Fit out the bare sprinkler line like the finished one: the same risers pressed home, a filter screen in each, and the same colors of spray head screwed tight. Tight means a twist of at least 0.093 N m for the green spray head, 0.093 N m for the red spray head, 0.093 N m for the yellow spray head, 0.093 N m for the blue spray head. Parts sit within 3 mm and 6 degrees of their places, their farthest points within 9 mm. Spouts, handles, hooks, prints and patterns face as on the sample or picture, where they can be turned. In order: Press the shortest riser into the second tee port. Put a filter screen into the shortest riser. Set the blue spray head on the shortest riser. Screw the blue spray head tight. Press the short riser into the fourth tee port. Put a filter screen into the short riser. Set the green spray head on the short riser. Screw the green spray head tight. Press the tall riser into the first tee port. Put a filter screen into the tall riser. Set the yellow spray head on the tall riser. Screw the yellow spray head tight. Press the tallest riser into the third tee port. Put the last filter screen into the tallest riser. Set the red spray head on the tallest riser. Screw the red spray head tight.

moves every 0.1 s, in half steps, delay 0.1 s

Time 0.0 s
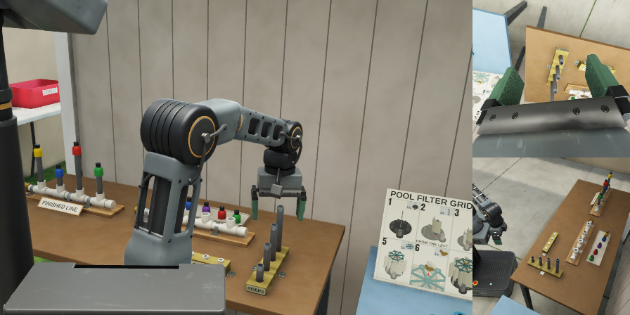C518 R525616495500600500400500497094e476548427

hold
R500496500
R500484500e500484500
R500468500e500466500
R500454500e500456500
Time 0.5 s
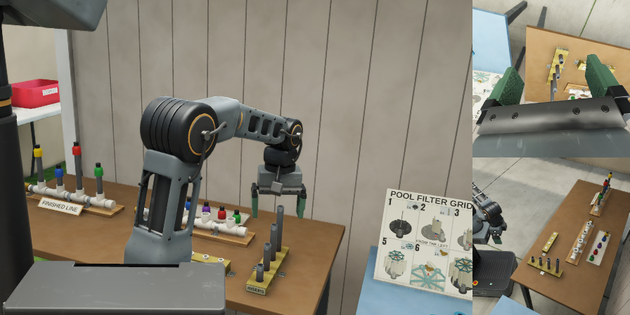C518 R525613495500600500400500497094e476547427

R500446500e498456498
R500450500e498458498
R500458500e500458500
R500460500e500458500
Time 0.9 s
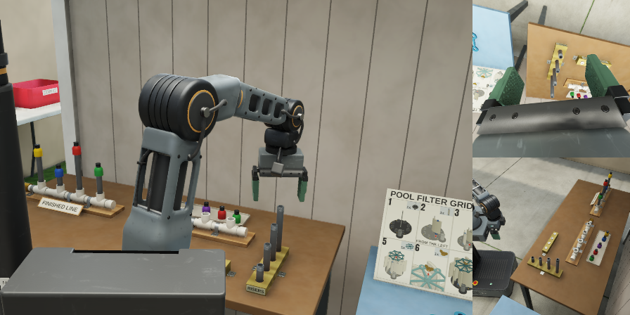C518 R525603494500600500400500497094e476538427

R500458500e500458500
R500458500e500458500
R500458500e500458500
R500464500e500458502
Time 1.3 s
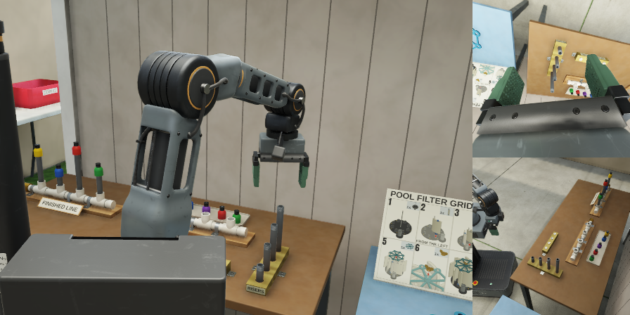C518 R525594495500600500400500497094e476529427

R500474500e502462502
hold
hold
hold
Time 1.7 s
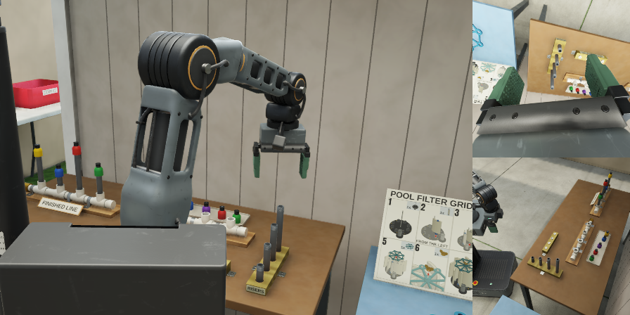C518 R525590495500600500400500497094e476522427

hold
hold
B500500502
B500500511
B500500526
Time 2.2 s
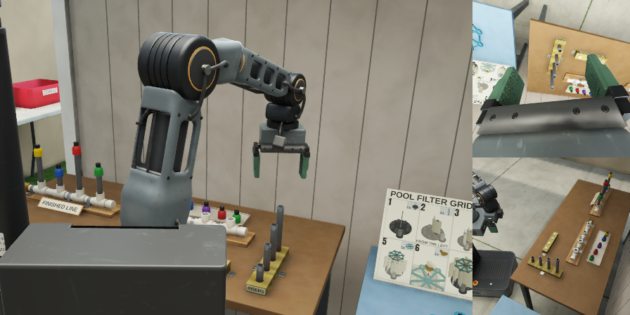C518 R524590495500600500400500497094e476522427

B500500544
R498500502 B500500557
B500500567
B500500571
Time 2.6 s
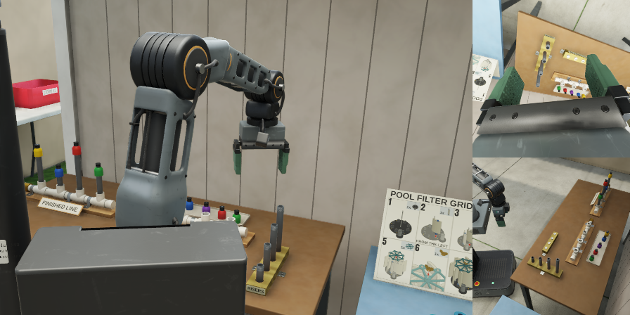C518 R511590502500600500401500484094e473522428

B500500573
B500500569
B500500562
B500500550
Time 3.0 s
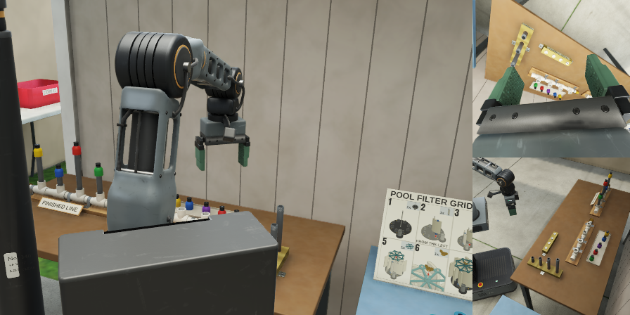C518 R489590509500600500407500464094e467522429

B500500536
B500500520
B502500506
R502500500 B506500499
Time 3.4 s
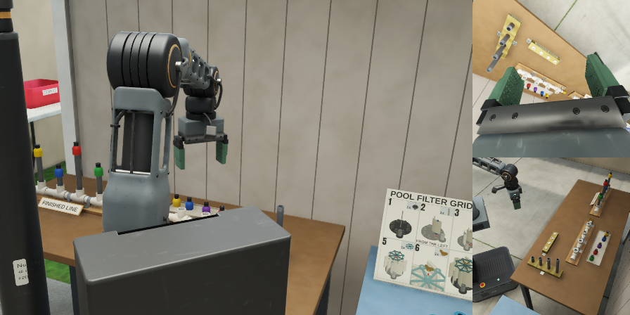C518 R479590510500600500410500455094e463522429

R502500500 B513500498
B520500499
B528500500
B534500501
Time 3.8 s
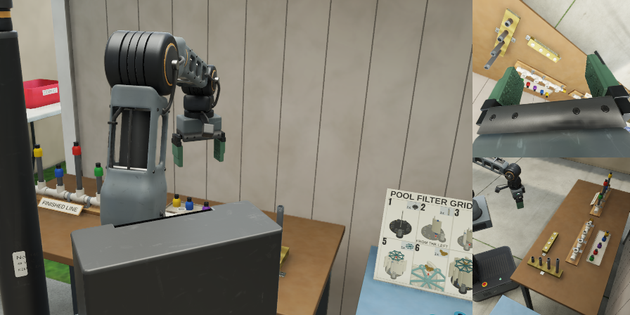C518 R477590516500600500410500456094e461522433

B540500501
B546500501
B552500501
B557500501
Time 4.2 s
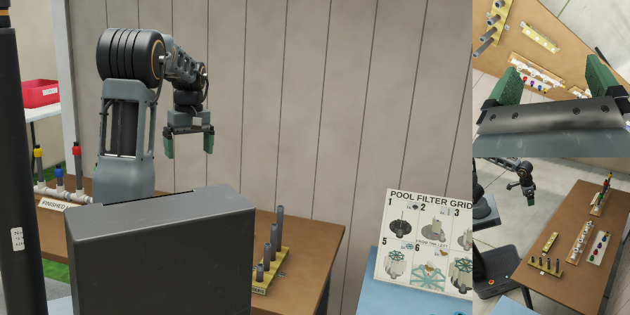C518 R469590531500600500410500456094e454522448

B561500501
B565500501
B569500500
B572500500
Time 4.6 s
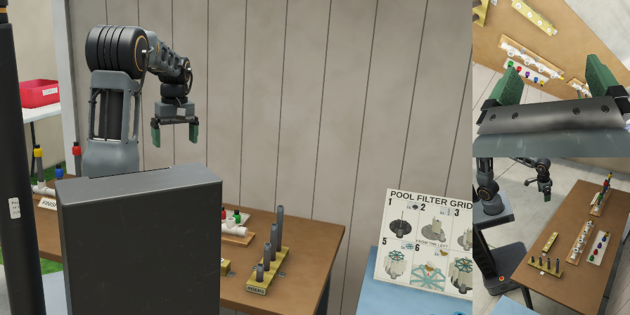C518 R457590555500600500410500455094e443522470

B573500501
B574500501
B575500501
B576500501
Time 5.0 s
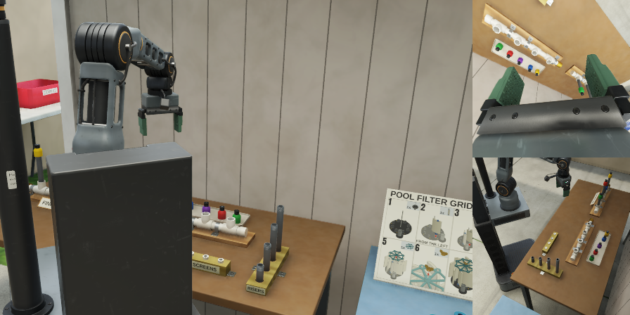C518 R443590583500600500411500455094e429522498

B575500501
B573500501
B571500501
B568500501
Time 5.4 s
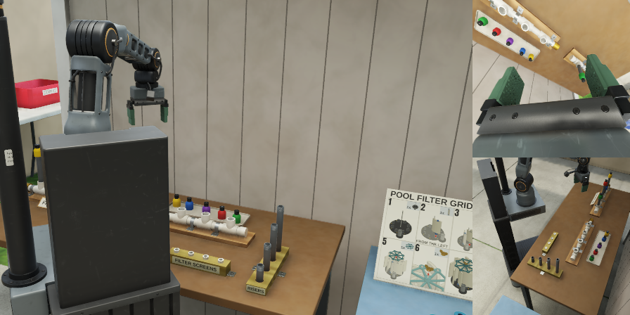C518 R428590611500600500411500455094e415522526

B565500500
B561500500
B556500500
B551500501
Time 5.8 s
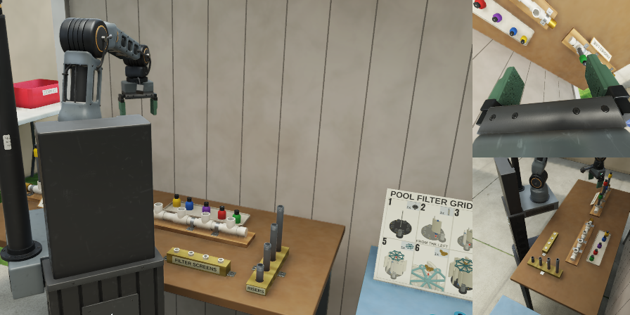C518 R416590635500600499411500455094e402522551

B545500501
B540500501
B533500500
B527500500
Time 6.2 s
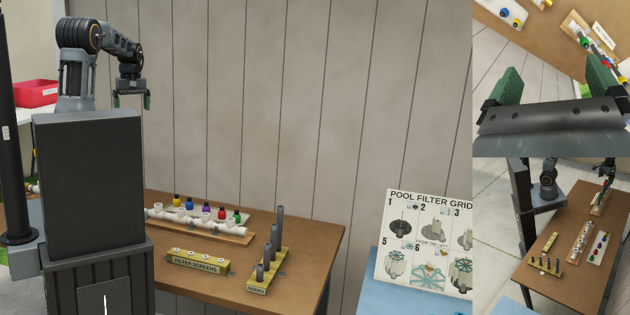C518 R408590651500600499411500455094e393522568

B519500500
B512500500
B506500499
B502500492
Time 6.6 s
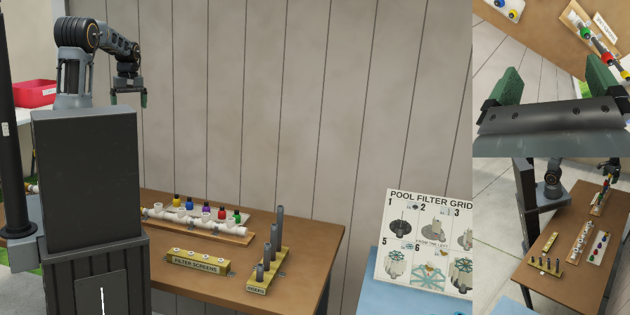C518 R404590658500600499411500455094e389522576

B500500479
B499500461
R502500500 B499500446
B500500435
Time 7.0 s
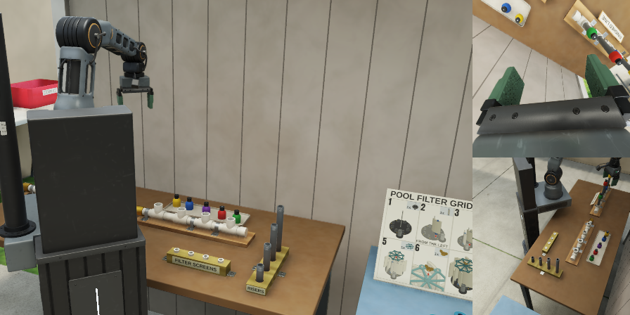C518 R412590657500600500408500461094e391522576

R502500500 B500500429
R502500500 B500500427
B500500429
B500500436
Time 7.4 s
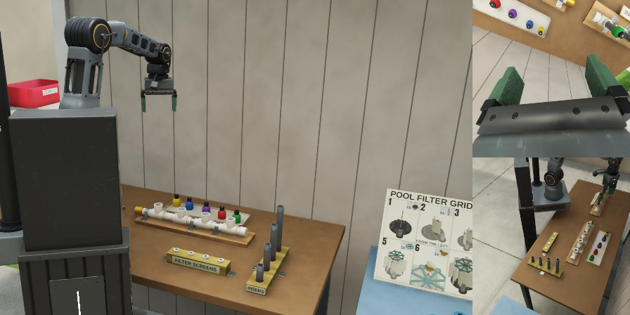C518 R435590650500600500402500481094e397522576

B500500446
R498500500 B500500460
B500500476
R498500502
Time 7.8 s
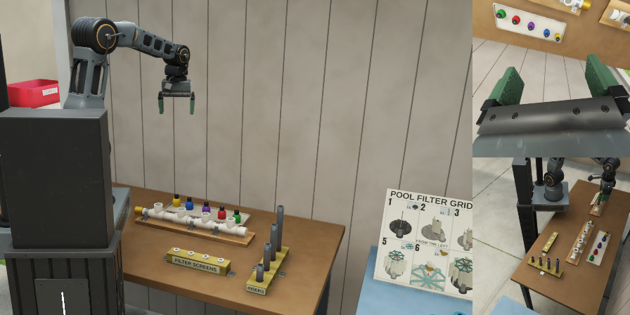C518 R450590643500600500400500496094e402522575

R498500502
hold
hold
hold
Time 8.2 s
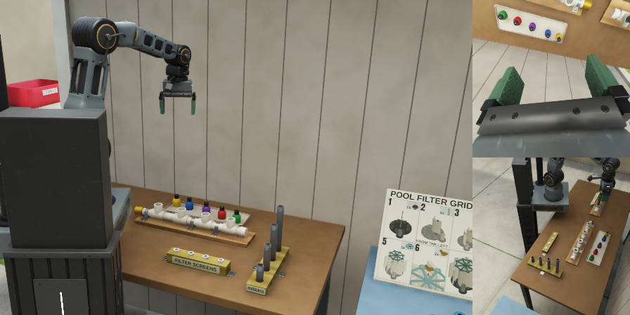C518 R450590643500600500400500496094e402522575

R514512479500500500460
R528528454500498500460
R542540431500498498460
R549548420
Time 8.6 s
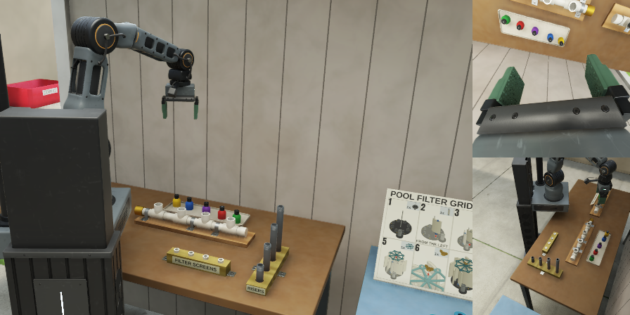C518 R454594637500600500400500495094e402522574

R553552414500498500500
R555552412500498500460
R553552412500498500460
R553552412498498498467
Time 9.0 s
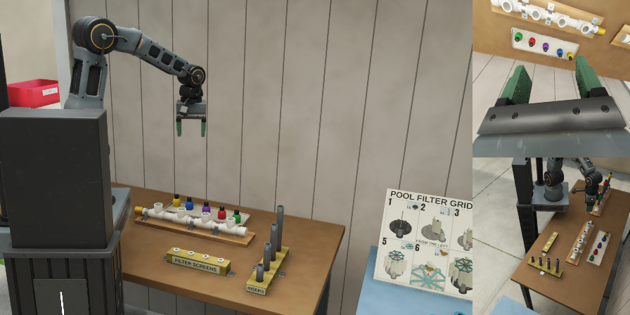C518 R465605619500600501400500494063e403522570

R553552412498498498500
R555552412498498500500
R555552412500498500500
R553552412
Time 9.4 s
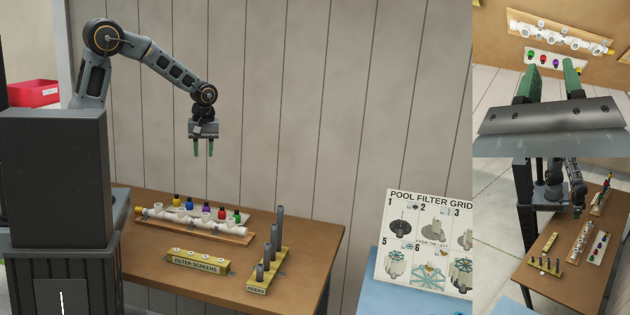C518 R476616600500600500400500493034e409523570

R553552412498498498500
R555552414498496498500
R557554414
R557554412498498500500
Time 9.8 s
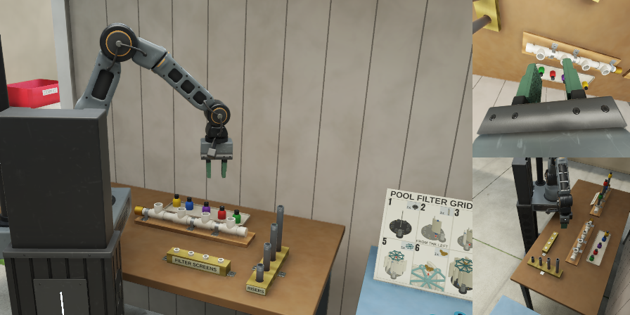C518 R488627582500600501400500491034e419526568

R555552412498498500500
R555552412
R555552412500498498500
R557552412498496498500
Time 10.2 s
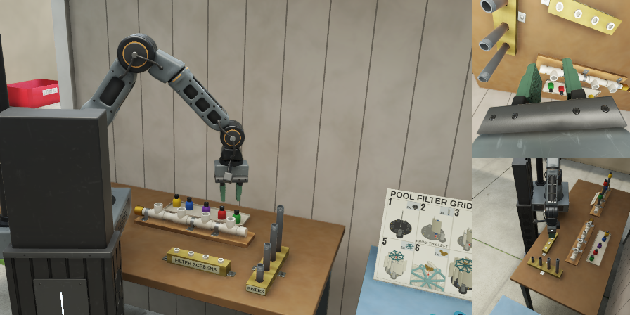C518 R499638564500600500401500489034e433532563

R557552414
R557554414498498500500
R557554414500498500500
R555552416
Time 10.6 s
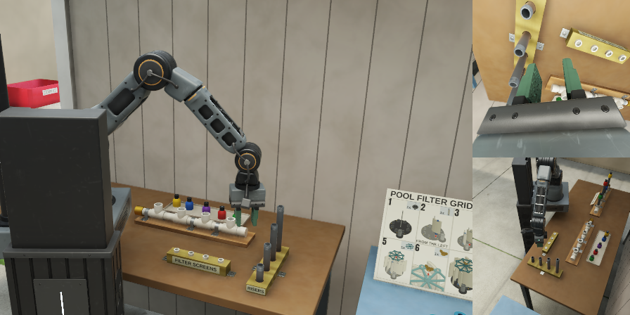C518 R511649545500600500401500487034e446542555

R544552433
R530554452498498498500
R518546475
R509534491
